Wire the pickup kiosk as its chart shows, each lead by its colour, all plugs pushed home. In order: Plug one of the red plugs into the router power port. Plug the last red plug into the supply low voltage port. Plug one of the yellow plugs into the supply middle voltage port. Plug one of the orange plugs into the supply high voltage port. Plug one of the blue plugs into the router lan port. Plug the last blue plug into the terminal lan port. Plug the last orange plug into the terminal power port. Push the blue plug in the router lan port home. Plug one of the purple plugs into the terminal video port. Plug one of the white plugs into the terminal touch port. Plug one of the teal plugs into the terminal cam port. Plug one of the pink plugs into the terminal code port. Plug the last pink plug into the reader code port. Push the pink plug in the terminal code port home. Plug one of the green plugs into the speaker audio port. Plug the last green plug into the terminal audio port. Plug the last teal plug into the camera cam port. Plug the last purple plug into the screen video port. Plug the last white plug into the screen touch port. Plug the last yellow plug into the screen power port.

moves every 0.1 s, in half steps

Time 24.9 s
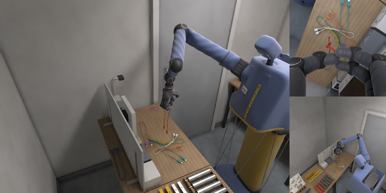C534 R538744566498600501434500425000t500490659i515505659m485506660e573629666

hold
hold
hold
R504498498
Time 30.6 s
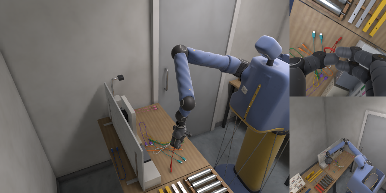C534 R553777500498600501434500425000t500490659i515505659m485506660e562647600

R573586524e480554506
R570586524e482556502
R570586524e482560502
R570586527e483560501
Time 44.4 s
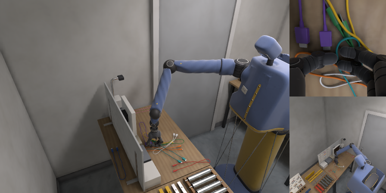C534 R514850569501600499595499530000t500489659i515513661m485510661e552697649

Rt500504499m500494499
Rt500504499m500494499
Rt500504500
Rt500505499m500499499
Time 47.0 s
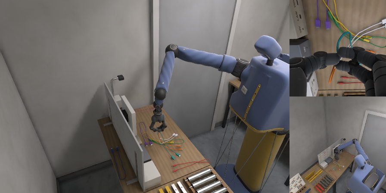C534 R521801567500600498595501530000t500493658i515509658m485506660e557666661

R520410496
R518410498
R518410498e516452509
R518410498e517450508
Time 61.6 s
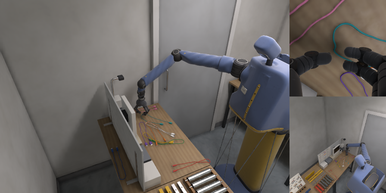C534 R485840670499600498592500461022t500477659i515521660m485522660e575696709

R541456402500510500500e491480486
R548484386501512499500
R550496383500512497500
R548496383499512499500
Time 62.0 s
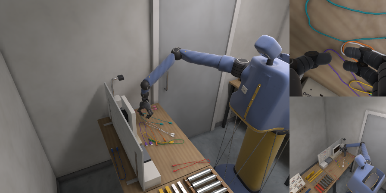C534 R495832646499600498588500453022t500477659i515522660m485522660e573693706

R549498385499514499500e474508463
R550498386499514499500e473510459
R550496386499514499500e473514456
R550496386499516499500e471514452
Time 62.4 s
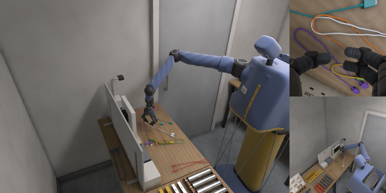C534 R504832622499600498582500443022t500477659i515522660m485522660e568695698

R549496385497516500500e471512449
R549498385497516500500
R548498386499516499500
R548498386499516499500
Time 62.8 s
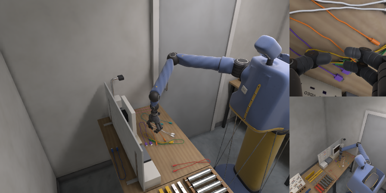C534 R514832597498600497575499434022t500477659i515522660m485522660e562697686

R548496386497516500500e472516430
R550496386497516500500e473514426
R550496386497516500500e474516422
R549498385497516500500
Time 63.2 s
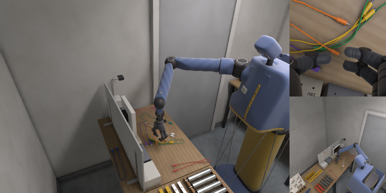C534 R524832572498600496566498425022t500477659i515522660m485522660e557700670

R548498386499516501500
R548498386500514500500
R549496385500514500500e483514406
R549498385499514501500e486514400
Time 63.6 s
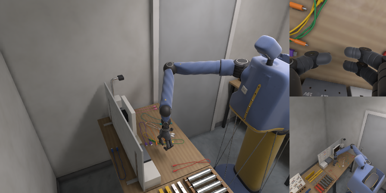C534 R534832548497600496557498418022t500477659i515522660m485522660e552704650

R549496385499512501500e492520406
R550496386499512499500e494520400
R549496385497512500500e499518398
R548500389499510501500e503522399
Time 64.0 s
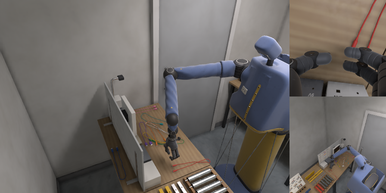C534 R545832523497600495549497413022t500477659i515522660m485522660e551707628

R542496395499508501500e506514402
R538500415500506500500
R526496442499504501500
R514496470499502501500
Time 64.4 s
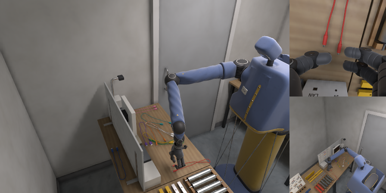C534 R552832505496600495545497411022t500477659i515522660m485522660e552709611

R507498490
hold
hold
R503506497t500502500i500499500m500499500
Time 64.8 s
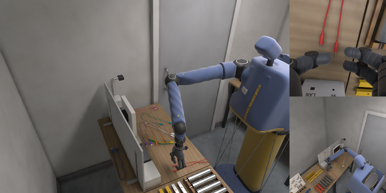C534 R552832504496600495544497410022t500477659i515522660m485522660e552710610

R503518497t500504499i500497499m500498499
R503534497500498500500t500502500i500499500m500499500
R503544500t500503499i500497499m500498499
R503548500t500499500i500499500m500499500
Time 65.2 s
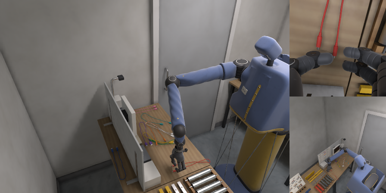C534 R552837503496600495545497411018t500480658i515520660m485520660e553714609

R501542499
R504532498
R504520498i500501500
R503510494
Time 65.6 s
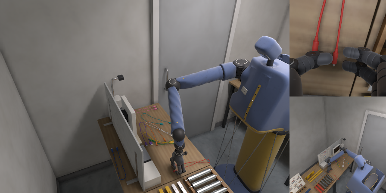C534 R553847503496600495545497411018t500479658i515519660m485520660e554719608

R505508488e504504487
R509508484
R509508484
R508506488
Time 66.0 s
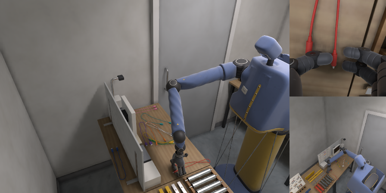C534 R554849500496600495545497411019t500479658i515520660m485520660e554720605

hold
hold
hold
hold
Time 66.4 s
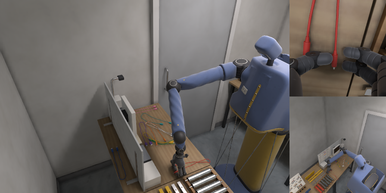C534 R554849500496600495545497411019t500479658i515520660m485520660e555721604

R501498499
hold
hold
hold
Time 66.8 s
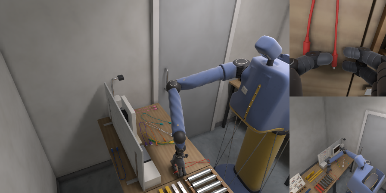C534 R554849500496600495545497411019t500479658i515520660m485520660e555721604

R500502500
R500504500
R501506499
R501498499
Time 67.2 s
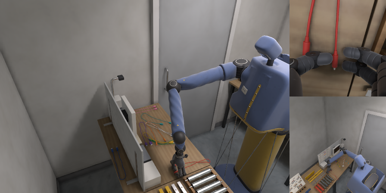C534 R554850500496600495545497411018t500479658i515519659m485520660e555721604

R503496500t500500501i500500501
hold
hold
hold
hold
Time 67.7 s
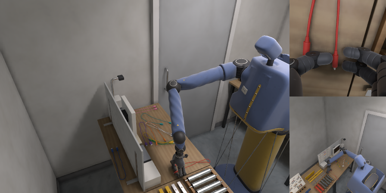C534 R554850500496600495545497411018t500479659i515519660m485520660e555721605

Rt500501500i500499500
R506502500t500505500i500495500m500496501
R508504500
R507504501t500504500i500495500m500495500
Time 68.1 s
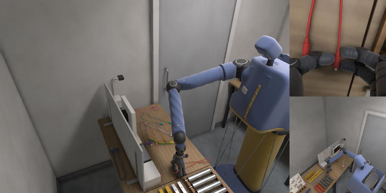C534 R554850500496600495545497411010t500483658i515515659m485516660e555721605

Rt500503501i500496501m500495500
Ri500496501m500495500
Rt500498501i500496501m500498500
Rt500502498i500498499m500497498
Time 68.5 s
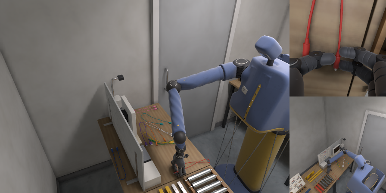C534 R554850500496600495545497411006t500484659i515511660m485513661e555721605

Rt500509495i500493496m500492495
Rt500515491i500489494m500487493
Rt500516491i500488494m500486493
hold
Ri500488494
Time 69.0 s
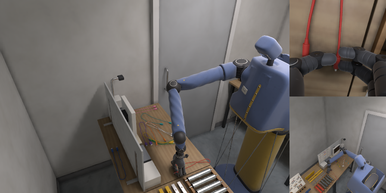C534 R554850500496600495545497411002t500486657i515510659m485511660e555721605

Rt500515491
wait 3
R503482500
R500458500
R490424496501498501500
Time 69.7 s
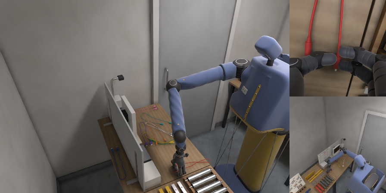C534 R554848500496600495545497411002t500487658i515510659m485511660e554719606

R477408492501496501500
R444426481503496503500t500516490i500487493m500485492e498450479
R417468475503496503500e503466462
R412510468503496503500e509500451
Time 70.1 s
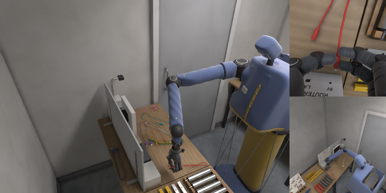C534 R543833497495600496548499412002t500487658i515510659m485511660e553709602

R422538469e513526450
R448538477
R471526487
R490510493
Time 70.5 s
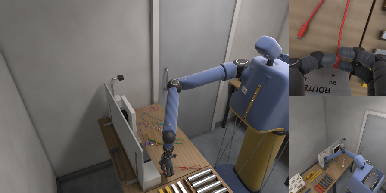C534 R531840493495600497549500413002t500486658i515510659m485511660e556713595

hold
hold
hold
hold
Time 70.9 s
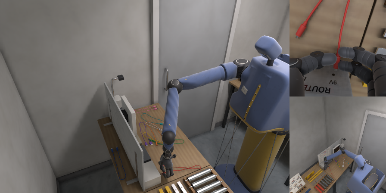C534 R530841492494600496548500413002t500486658i515510659m485511660e556714594

R499498499501500499500
R493500499
R490500496503500497500
R490498496503500497500
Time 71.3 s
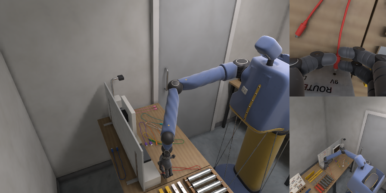C534 R528841492495600497549500413002t500486658i515510659m485511660e556714593

R491498495501500496500
R491500495
R491500495
R493500496
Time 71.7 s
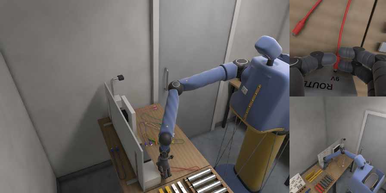C534 R526842491498600498549499413002t500486658i515510659m485511660e557714590

R493498496
R493496496
R491496495
R490496493
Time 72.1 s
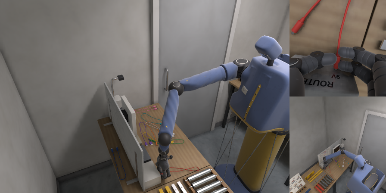C534 R525842491498600498549499413002t500487658i515510659m485511660e557715589

R488496492
R487496493
R486496492
R488496492
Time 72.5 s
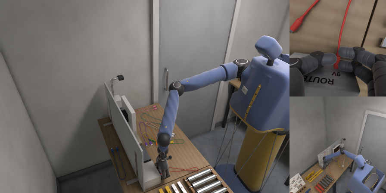C534 R523842490498600498549499413002t500487658i515510659m485511660e558715588

R486496492
R484496494
R501498499
hold
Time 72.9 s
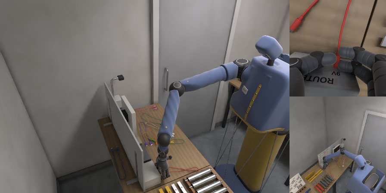C534 R523841490497600498548499412001t500486658i515510659m485511660e558715588

hold
hold
hold
hold
R501496499i500487493
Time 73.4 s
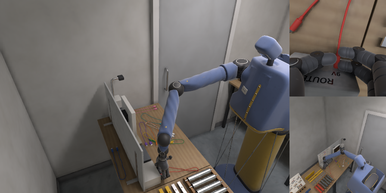C534 R523842490497600498548499413001t500486658i515510659m485511660e557715588

R503496500t500511493i500492496m500491495
Rt500500498i500503499m500501498
Rt500492501i500510501m500509500
Rt500491501i500511501m500510500
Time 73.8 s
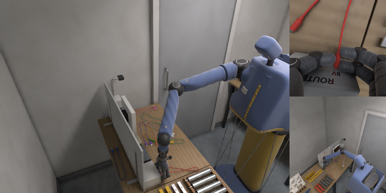C534 R523841490497600498548499413011t500482658i515515659m485516659e557715588

R503494500t500492501
R510480504t500497500i500503500m500503500
R523466510501502501500
R552460529500506500500t500501500
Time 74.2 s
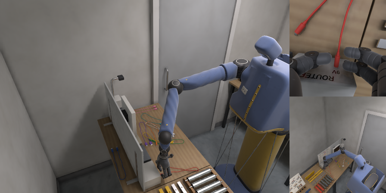C534 R526837492497600498547500412021t500477659i515521660m485521660e556713591

R577466544500516500500
R570476545500536500500
R550486540499552499500e492508547
R526492540497560500500e492488539
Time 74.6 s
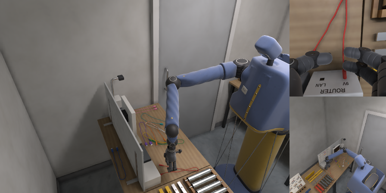C534 R539832502495600498520499402020t500478659i515520660m485521660e553712604

R508494545499562501500e492482539
R487496550499552501500
R468496552499538499500
R466496542499520499500
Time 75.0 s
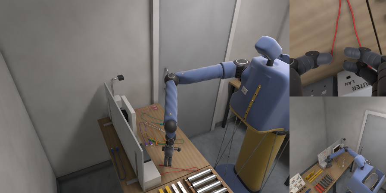C534 R534832512494600498486497401020t500478659i515520660m485521660e552710615

R473498529
R488500513
hold
R503498497
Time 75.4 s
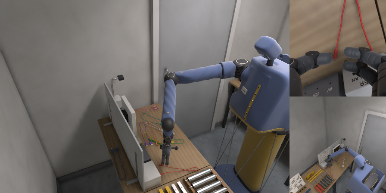C534 R532832515494600498485497401020t500478659i515520660m485521660e551710618

hold
hold
R499508501
R493520502
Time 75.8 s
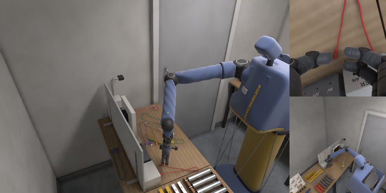C534 R531834515494600498485497401020t500478659i515520660m485521660e551711618

R485540502
R479554502
R483558504e507536487
R489552503499502501500e505530488
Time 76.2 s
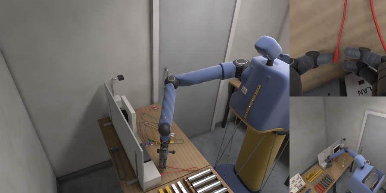C534 R527845516495600498485498401020t500478659i515520660m485521660e552717616

R496540502
R500524500
R501508499
hold
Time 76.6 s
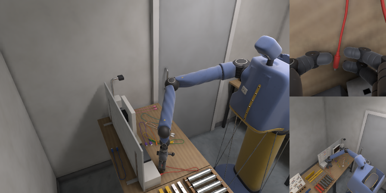C534 R526850516494600498484497401020t500478658i515520660m485521660e553720616

hold
R504500498t500505500i500495500m500495500
R503502500
Rm500495500
Rt500503500i500496500m500495500
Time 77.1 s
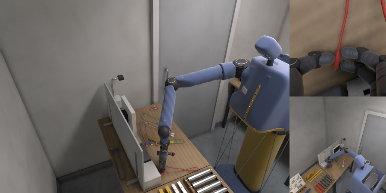C534 R526850516494600498484497401011t500483658i515516659m485516660e553720616

Ri500496501
Rt500503501i500496501m500495501
Rt500498501i500496501m500495500
Rt500499500i500500501m500500499
